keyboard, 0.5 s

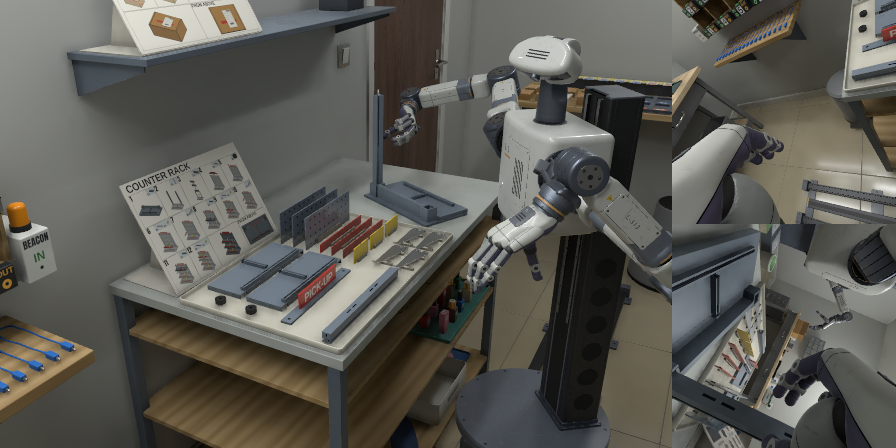R 170 597 2059, -78 34 -53, 57 2 -82, 36, tips 14 21 124, 24 72 126, 6 73 125, -10 40 66, -22 39 60. L 288 545 998, 0 100 0, 99 0 14, 96, tips 15 12 123, 21 -106 124, 4 -106 125, -13 -107 122, -28 -104 102. Base. Camera 791, -1 40 92, 100 2 0

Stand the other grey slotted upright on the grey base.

B 14 17 -2.0
